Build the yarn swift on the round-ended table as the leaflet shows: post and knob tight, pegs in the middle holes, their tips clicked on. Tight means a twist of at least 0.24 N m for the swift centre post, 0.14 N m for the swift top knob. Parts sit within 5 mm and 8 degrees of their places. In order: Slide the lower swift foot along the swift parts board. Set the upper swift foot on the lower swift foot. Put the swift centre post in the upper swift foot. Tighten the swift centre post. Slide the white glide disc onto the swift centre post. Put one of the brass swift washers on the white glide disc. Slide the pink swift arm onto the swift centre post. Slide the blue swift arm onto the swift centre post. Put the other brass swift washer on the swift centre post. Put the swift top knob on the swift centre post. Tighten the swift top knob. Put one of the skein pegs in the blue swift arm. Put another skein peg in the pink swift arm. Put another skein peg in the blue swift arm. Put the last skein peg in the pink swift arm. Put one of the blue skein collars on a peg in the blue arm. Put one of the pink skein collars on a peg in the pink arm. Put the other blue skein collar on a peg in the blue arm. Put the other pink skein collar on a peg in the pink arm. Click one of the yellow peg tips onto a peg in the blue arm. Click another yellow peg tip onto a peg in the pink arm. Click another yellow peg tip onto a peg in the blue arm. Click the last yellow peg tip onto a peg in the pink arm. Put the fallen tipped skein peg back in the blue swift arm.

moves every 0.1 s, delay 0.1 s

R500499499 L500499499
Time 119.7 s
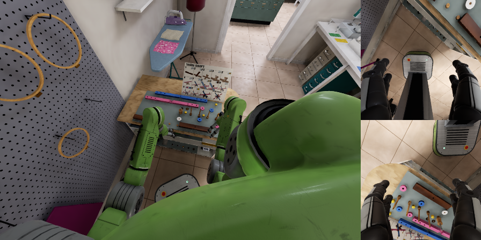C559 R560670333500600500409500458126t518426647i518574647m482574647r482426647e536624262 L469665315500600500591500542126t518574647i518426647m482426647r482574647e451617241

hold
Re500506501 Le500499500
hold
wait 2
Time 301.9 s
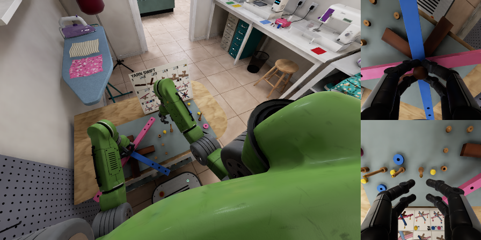C559 R479653344500600500410500456022t518481647i518519646m482519646r482481646e522613283 L423663296500600500425500434001t519508645i518491646m482489646r482511646e446617224

L499499498500559501500
L499499499500559501500
L499499499500559500500
L499499499501560500500e500497500
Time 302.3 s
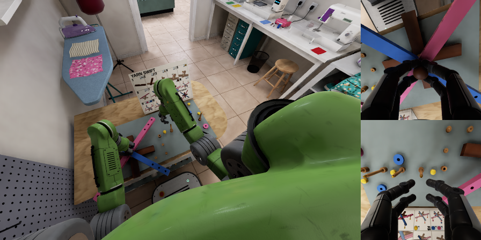C559 R479653344500600500410500456022t518481647i518519646m482519646r482481646e522613283 L423663296500600500401500514000t519508645i518492646m482489646r482511646e446613224

L499499500501560500500
Re500499501 L499499500501559501500e500501501
L499499500500559501500e499502502
L499499500500560501500
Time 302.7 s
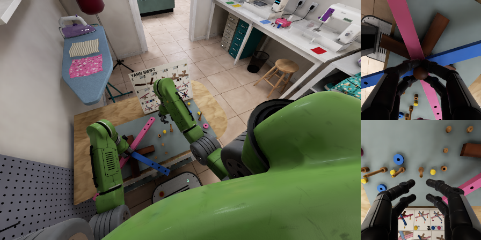C559 R479652344500600500410500456022t518481647i518519646m482519646r482481646e522612283 L423662296500600500446500584000t519508645i518492646m482489646r482511646e446613224

L499499501500560500500
L499499501501560500500
L500499501501559500500
L500499500501559501500
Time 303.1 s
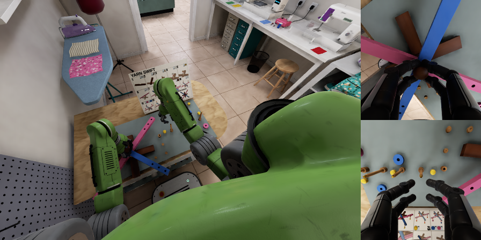C559 R479652344500600500410500456022t518481647i518519646m482519646r482481646e522612283 L423662297501600500529500596000t519508645i518492646m482489646r482511646e446609224

L501499500501559501500t499495498i501511495m501512495r501488495
L501499500500560500500
L501499500500560500500
L501499500500559500500
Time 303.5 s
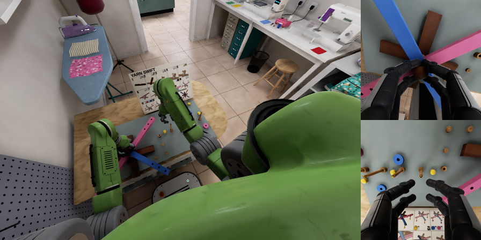C559 R479652344500600500410500456022t518481647i518519646m482519646r482481646e522612283 L423662297500600500592500540000t519508645i518492646m482489646r482511646e446607224

L502499500500555500500
L502499500500536500500
Le500517501
L501499500
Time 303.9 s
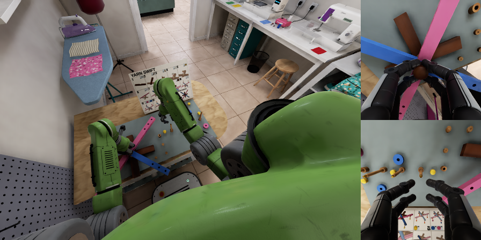C559 R479652344500600500410500456022t518481647i518519646m482519646r482481646e522612283 L423662297500600500599500488000t519508645i518492646m482489646r482511646e446608224

L501499500500500500500
hold
hold
Lt499496499i501508497m501509497r501491497
Lt500499500i500503499m500503499r500497499e500512501
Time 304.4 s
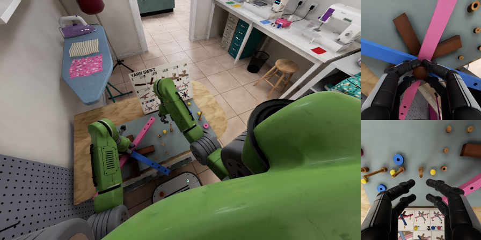C559 R479652344500600500410500456022t518481647i518519646m482519646r482481646e522612283 L423662297500600500599500487000t519508645i518492646m482489646r482511646e446609224

Lt500501500i500499500m500499500r500501500e500512501
L501499500500495500500i500499500m500499500
L501499500500475500500t500502500i500498500m500498500r500502500
L501499499500454500500t500503500i500498500m500498500r500502500
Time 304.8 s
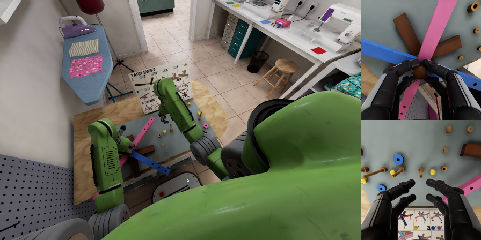C559 R479652344500600500410500456022t518481647i518519646m482519646r482481646e522612283 L423662297500600500600500494004t519510646i518490646m482487646r482513646e446612224

L501499499500442499500t500506500i500493500m500495500r500505500
L501500499500439499500t499506501i500491500m500495500r500506500
L501500498500439500500t499505501i500491500m500495500
L501500498500440500500i500496500m500498500r500501500
